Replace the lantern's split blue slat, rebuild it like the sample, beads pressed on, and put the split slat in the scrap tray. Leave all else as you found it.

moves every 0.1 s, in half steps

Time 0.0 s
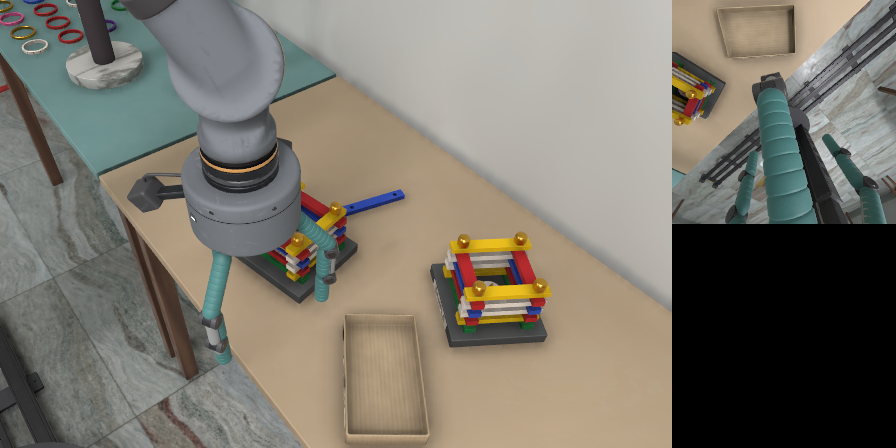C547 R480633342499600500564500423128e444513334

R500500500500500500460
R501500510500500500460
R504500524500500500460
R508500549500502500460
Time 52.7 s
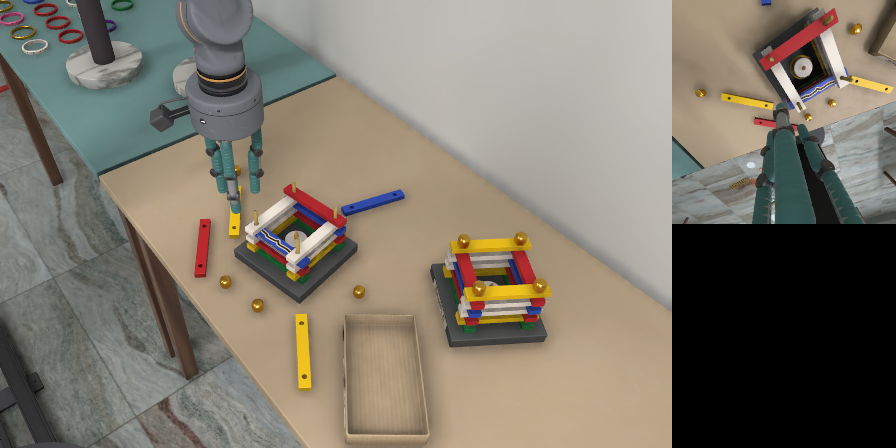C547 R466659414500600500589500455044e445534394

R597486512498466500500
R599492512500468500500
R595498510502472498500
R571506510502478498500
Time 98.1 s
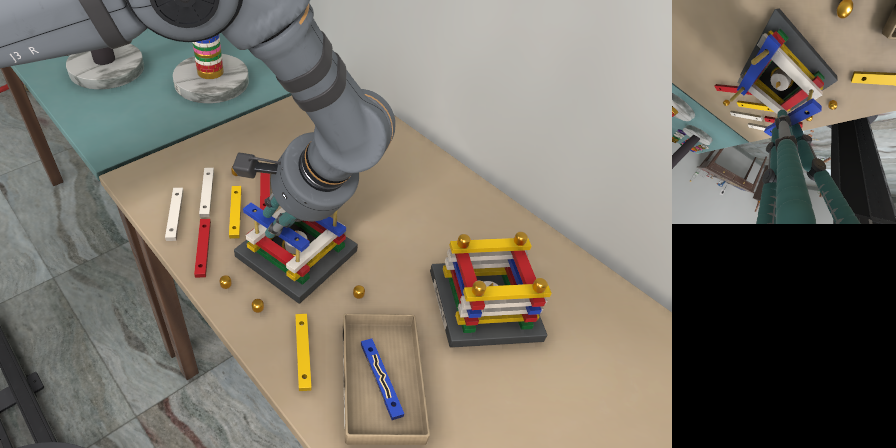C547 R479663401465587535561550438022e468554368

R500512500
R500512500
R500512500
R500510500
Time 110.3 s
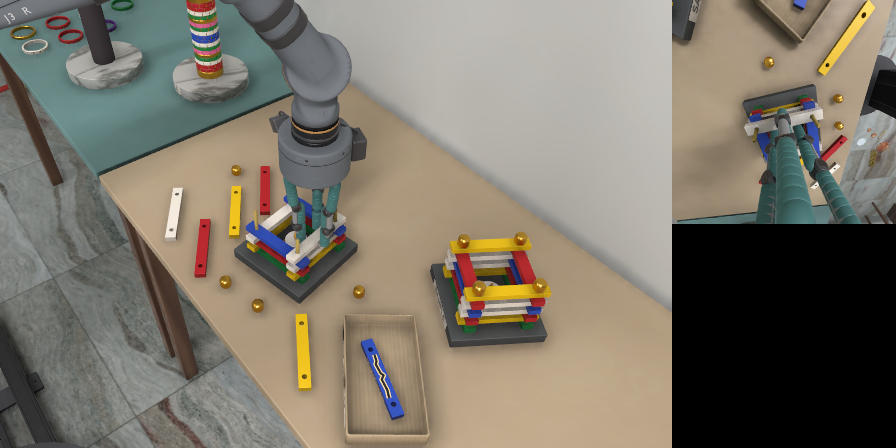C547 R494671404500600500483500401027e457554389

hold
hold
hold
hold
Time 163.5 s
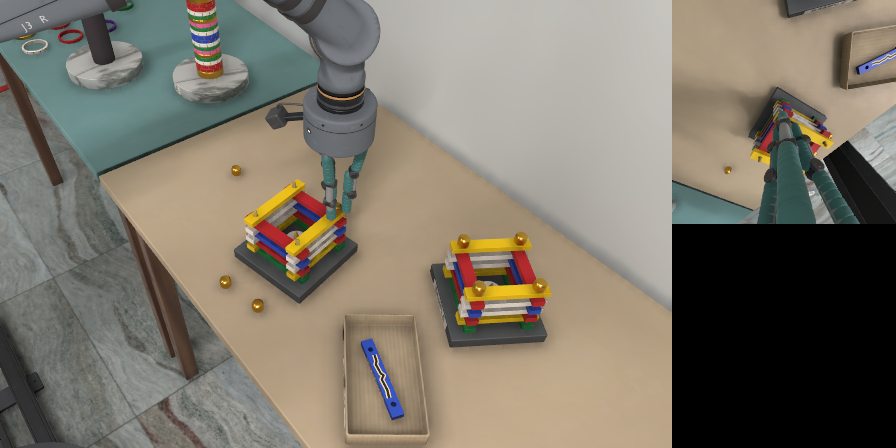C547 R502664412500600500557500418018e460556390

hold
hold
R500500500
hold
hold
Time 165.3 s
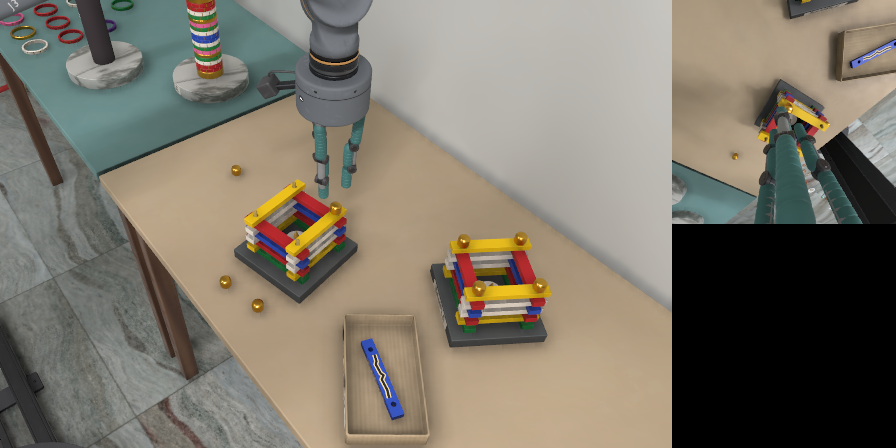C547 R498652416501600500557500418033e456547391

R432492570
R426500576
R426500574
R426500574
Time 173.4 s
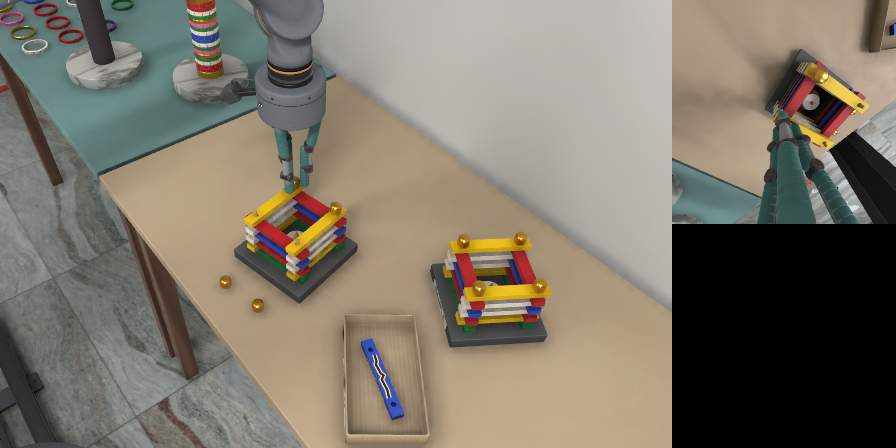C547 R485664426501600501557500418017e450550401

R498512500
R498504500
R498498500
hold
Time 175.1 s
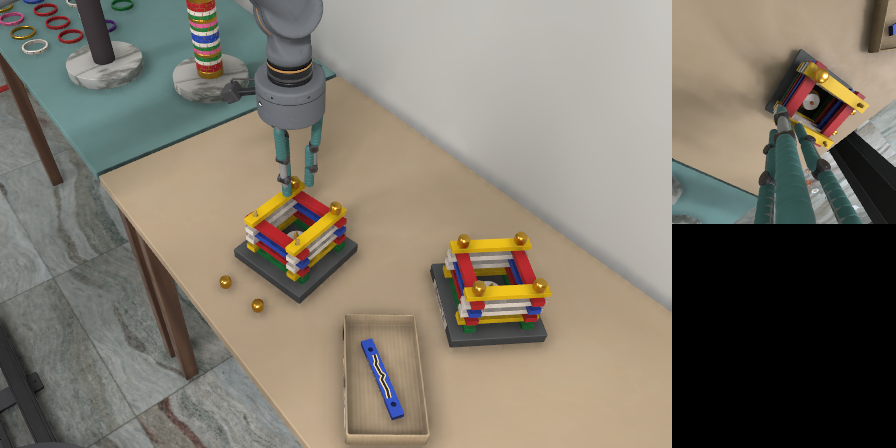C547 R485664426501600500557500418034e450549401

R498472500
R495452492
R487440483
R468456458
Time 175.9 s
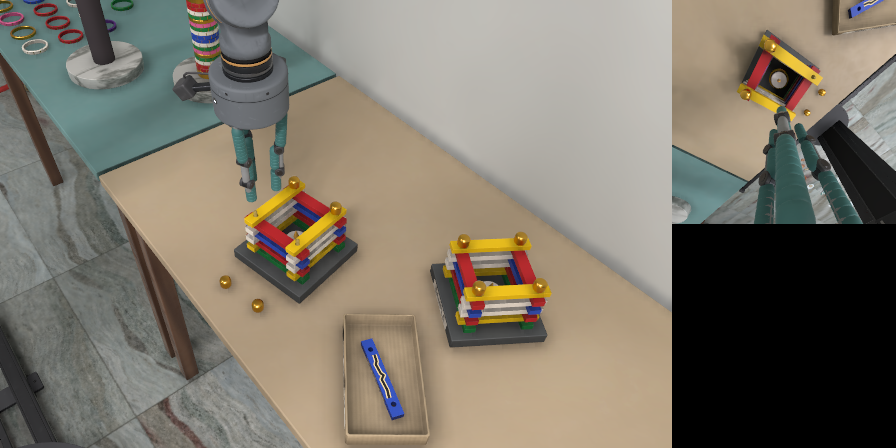C547 R473652411501600501558500418034e443529391

R439530423
R448552434
R462574451
R475590470
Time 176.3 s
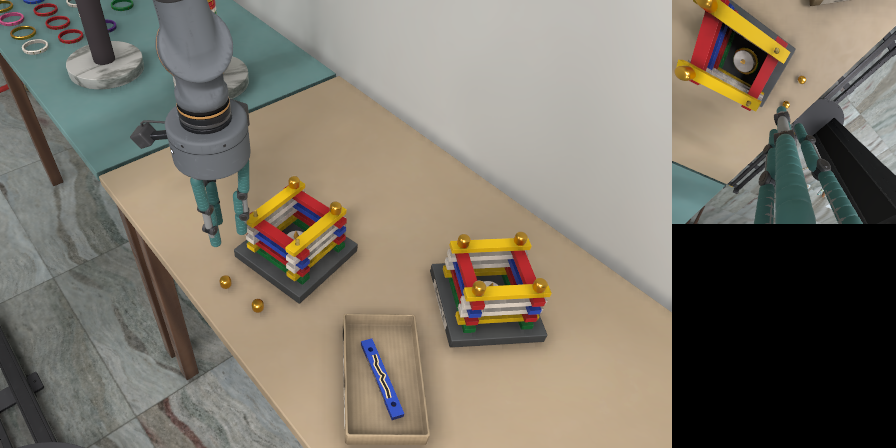C547 R460663395500600501557500418034e448532388

R489594485
R496576496
R498554498
R500528500
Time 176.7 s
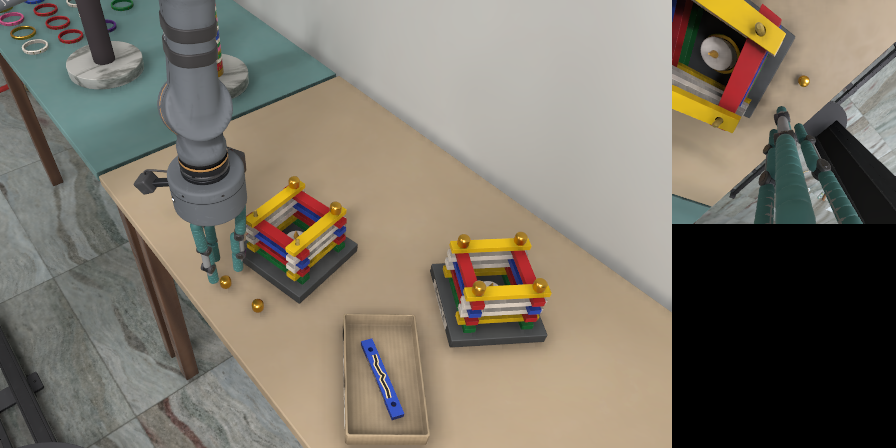C547 R458680393500600500558500418034e455547391

R500512500
R502504502
hold
R500500500
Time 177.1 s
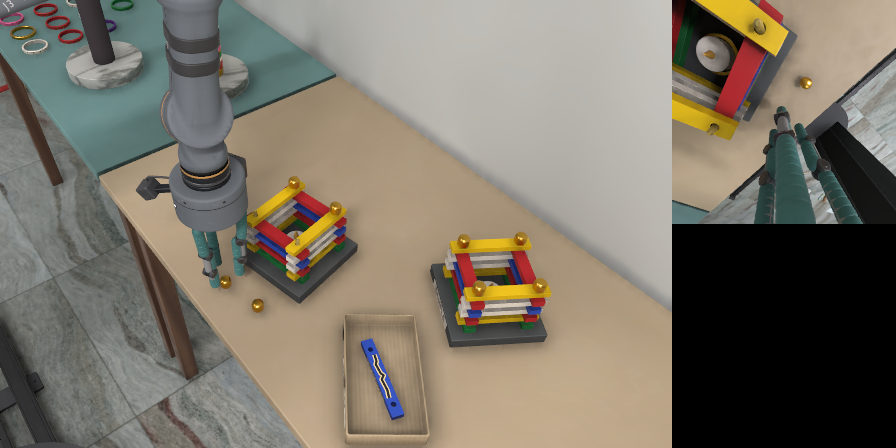C547 R458682393500600500558500418034e456549391

hold
hold
R500508500
R500518500
R500526502
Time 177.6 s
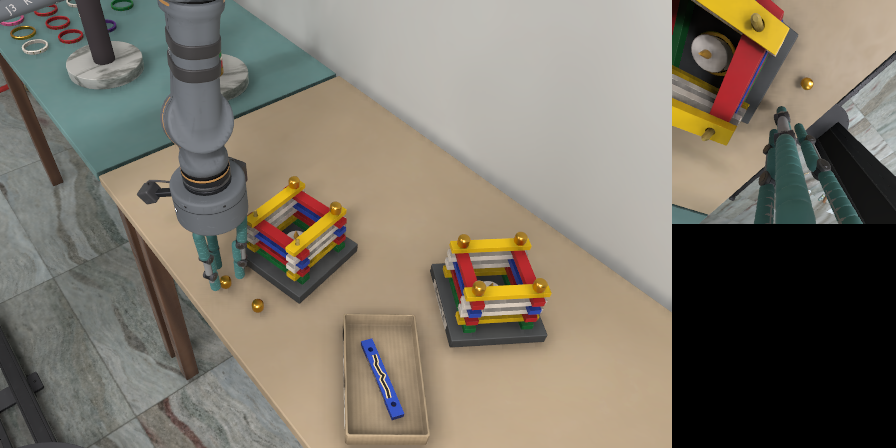C547 R458684393500600500558500418034e456551391

R500530502
R500524500
R498516500
R500508500
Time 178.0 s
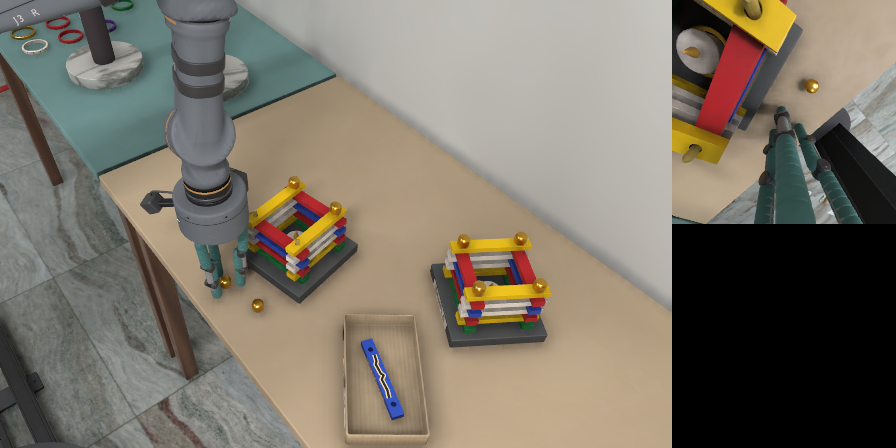C547 R458689393500600500557500418034e457556392

hold
hold
R500500500500500500475
hold
hold
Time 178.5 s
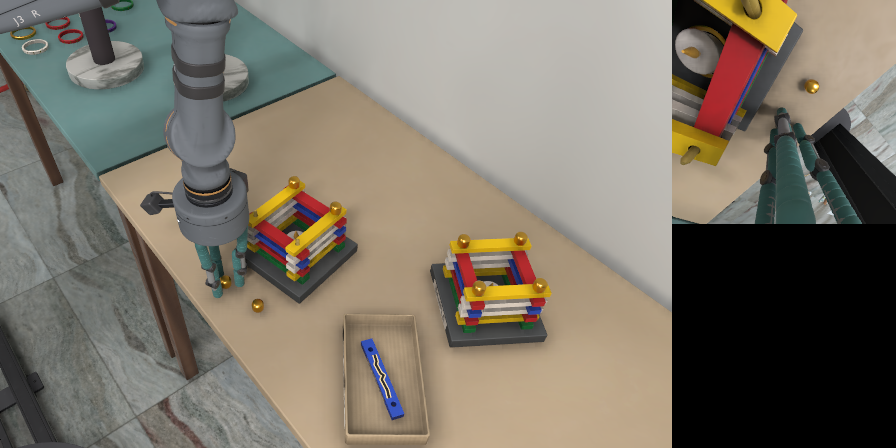C547 R458689393500600500557500418030e457556392

hold
hold
hold
hold
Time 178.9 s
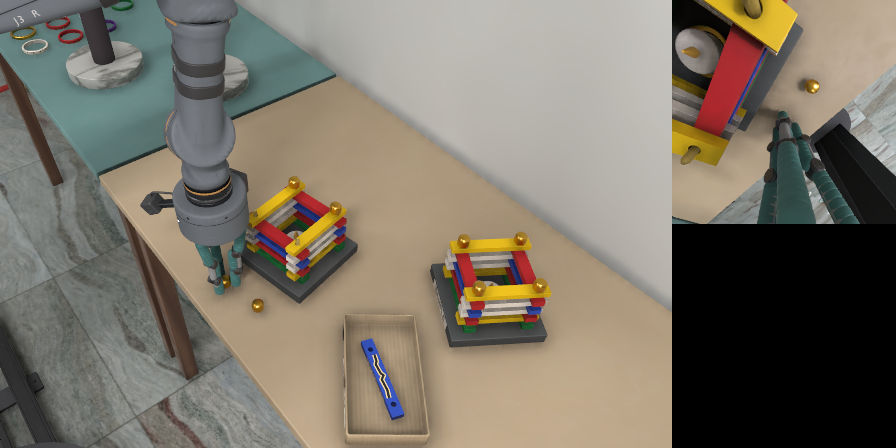C547 R458689393500600500558500418018e457556392

hold
hold
hold
R500484500
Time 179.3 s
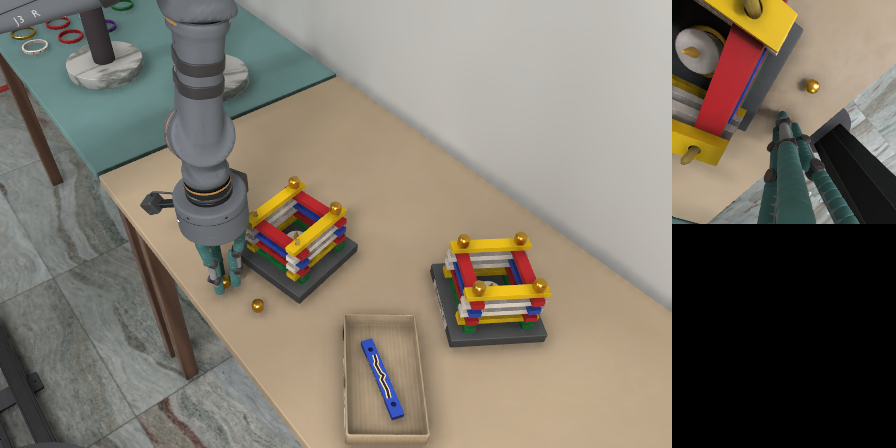C547 R458689393500600500558500418017e457556392

R500464500
R502434504
R507412509
R514400521
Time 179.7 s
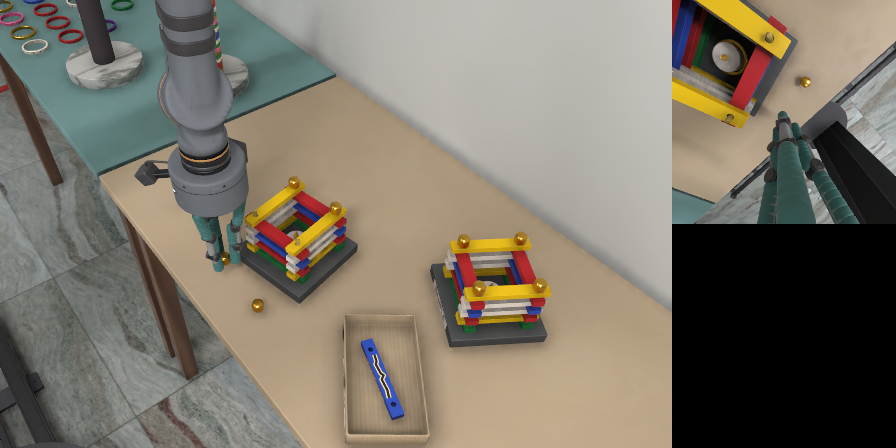C547 R459673394500600500558500418017e453543391

R525404534
R539422553
R548446564
R541478555
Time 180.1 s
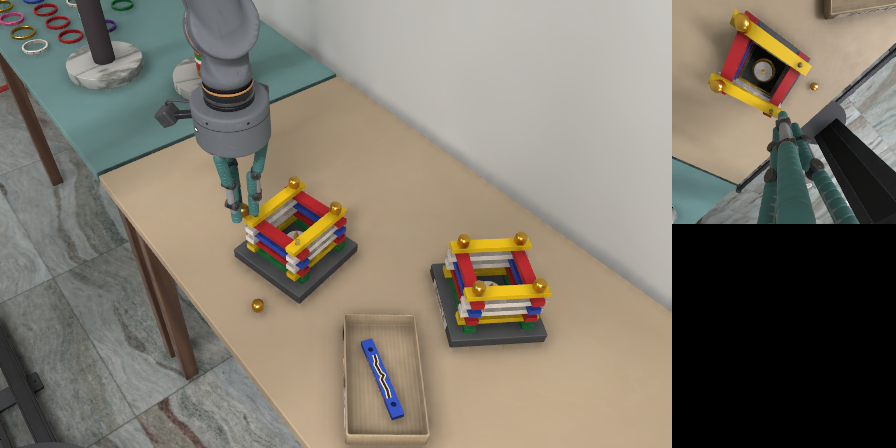C547 R468658406500600500558500418017e445531391

R527502538
R514512519
R504508506
hold
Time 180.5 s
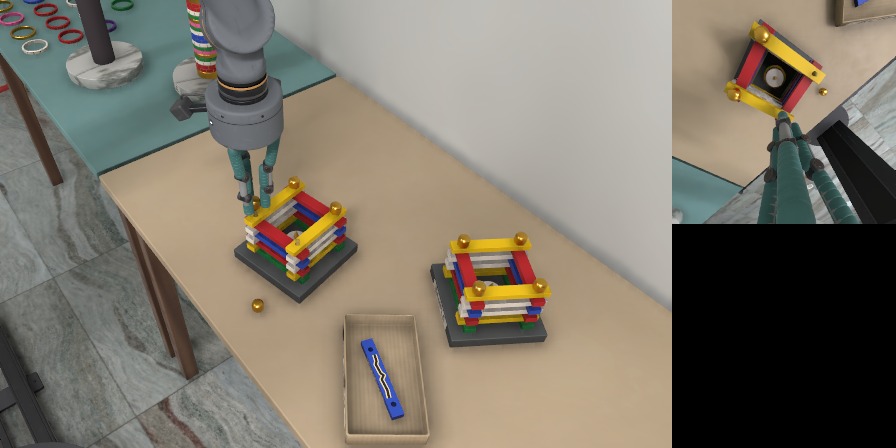C547 R470660409500600500558500418017e446534393

R500502500
hold
hold
hold
R498504500
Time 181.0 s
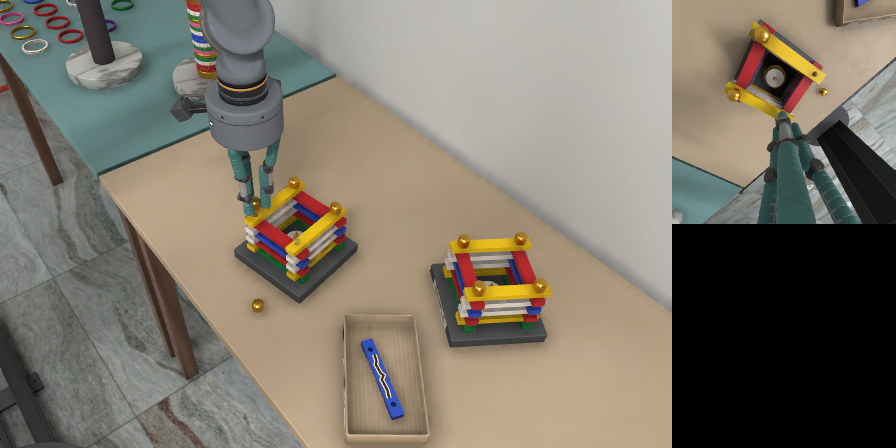C547 R470660409500600500558500418017e446534393

R498508500
R498508500
R500508500
R500510500
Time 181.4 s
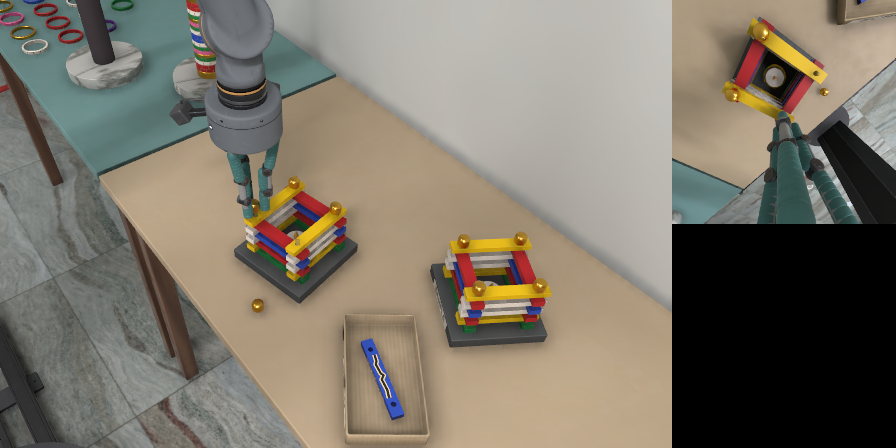C547 R470662409500600500558500418017e447536394

R502510500
R500510500
R498508500
R498504500
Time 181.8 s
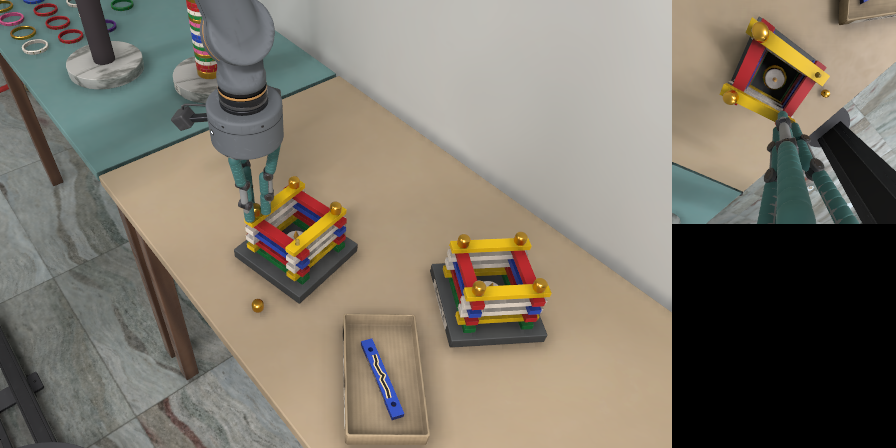C547 R470664409500600500558500418017e448537394

hold
hold
R498506500
R498510500
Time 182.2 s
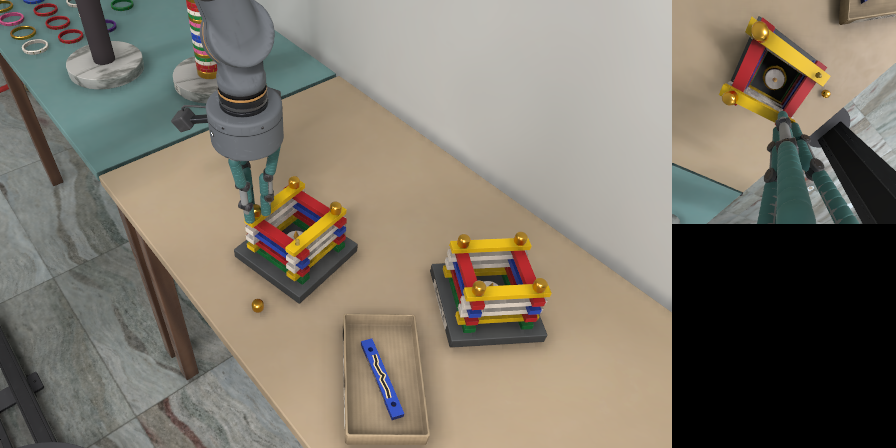C547 R470664409500600500557500418017e448537394

R498512500
R498518500
R500522500
R498526500
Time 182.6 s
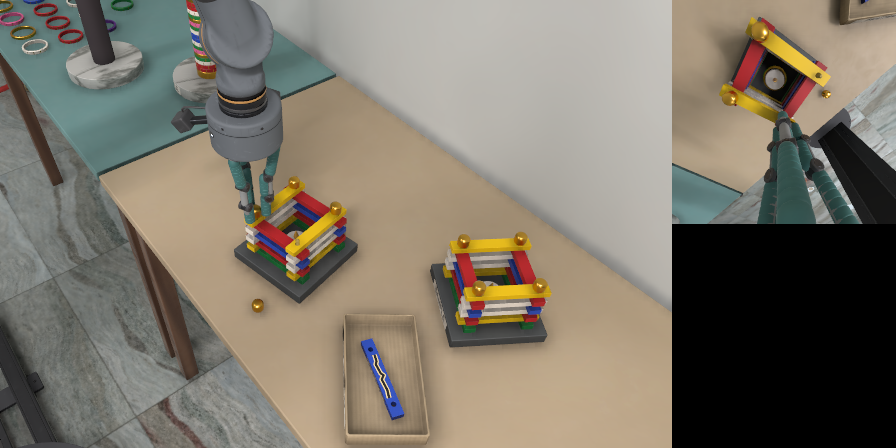C547 R470664409501600501558500418017e448538395

hold
hold
R498518500
R498512500
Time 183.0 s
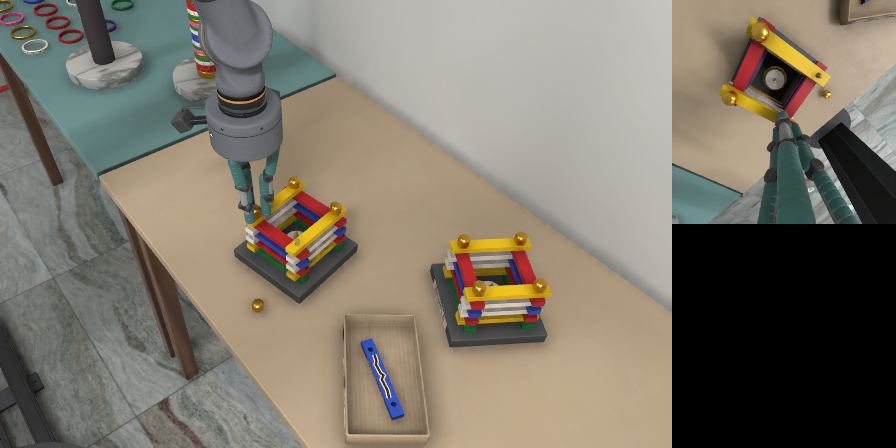C547 R470664409501600500558500418017e448538395

R498504500
R498498500
hold
R498496500
hold
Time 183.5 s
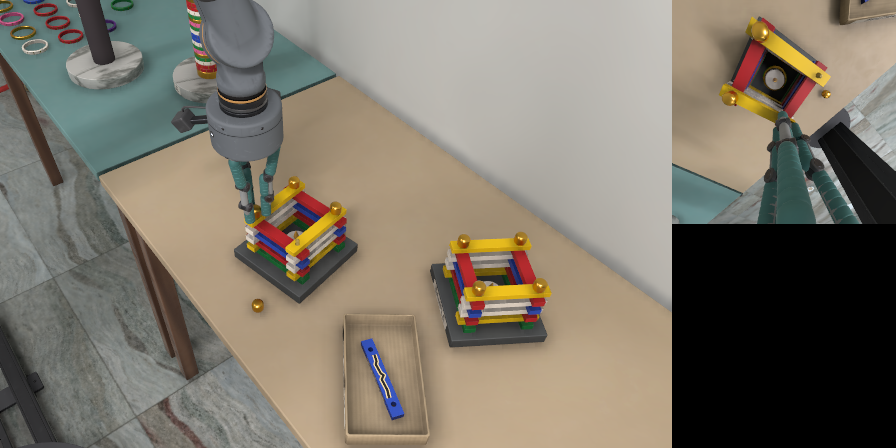C547 R470664409501600500558500418017e448537395

hold
R500500500500500500500
hold
hold
hold
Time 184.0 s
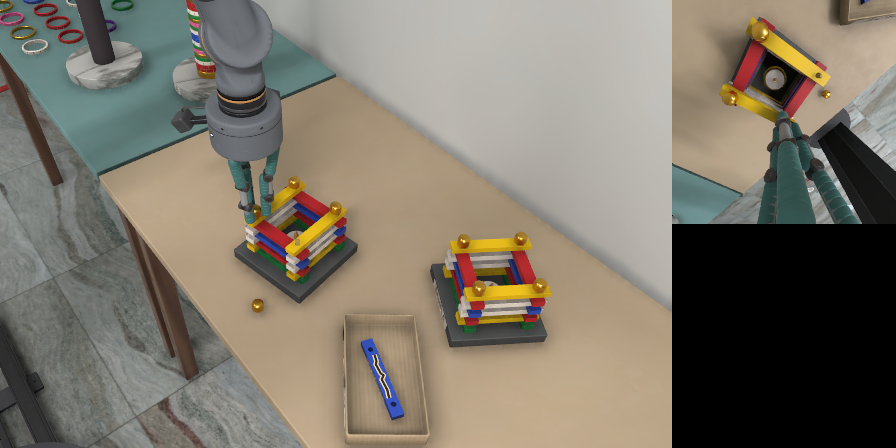C547 R470664409501600500558500418017e448537395

R500500500500500500516
hold
hold
R500500500
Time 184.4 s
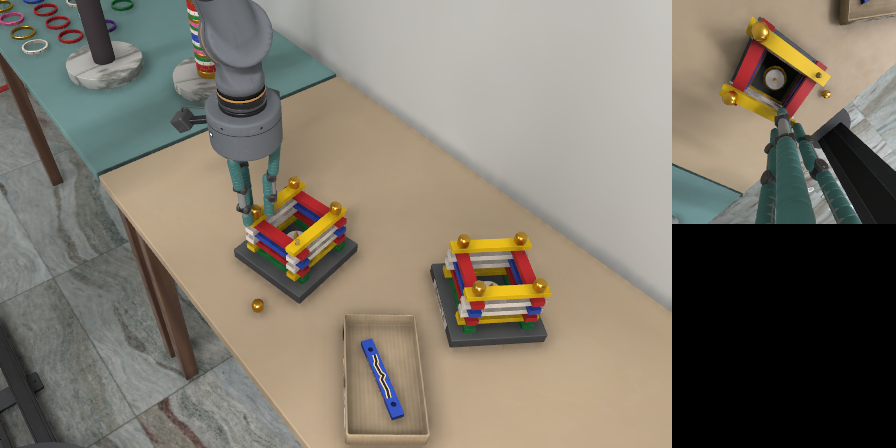C547 R470664409501600500558500418032e448537395

hold
hold
R500494500
R500480500500500502500
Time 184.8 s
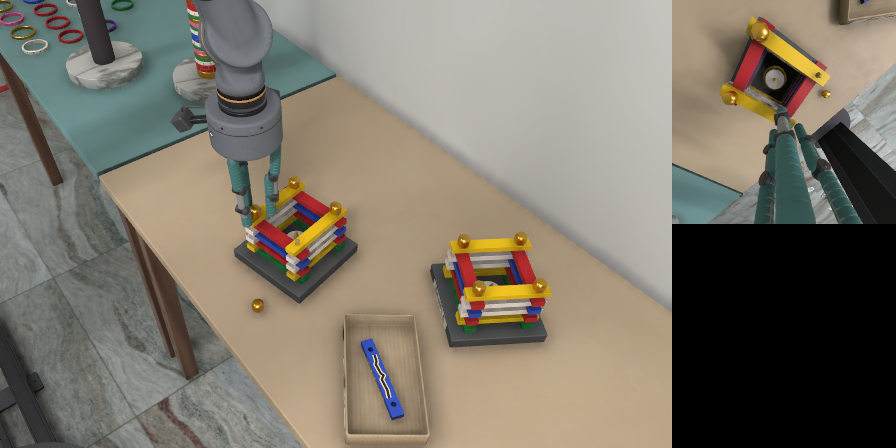C547 R470664409501600500558500418034e448537394

R500464496
R499444490
R502442472
R505466435
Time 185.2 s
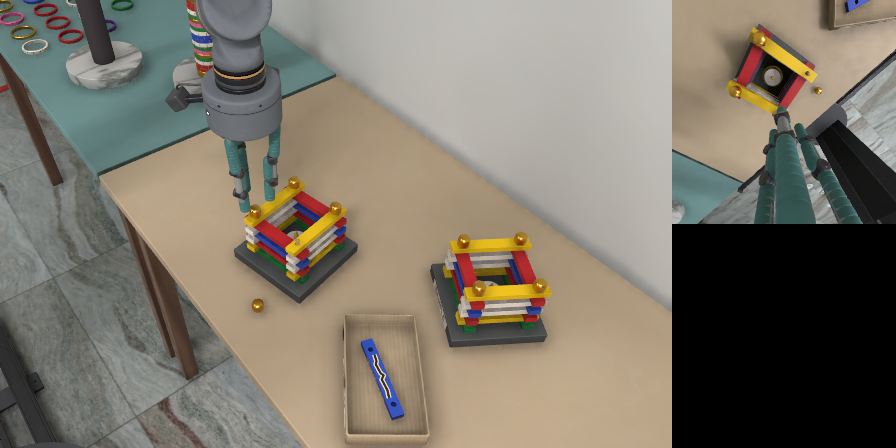C547 R470653406500600500558500418034e444529390

R508496407
R510520403
R509544415498500500500
R505570439
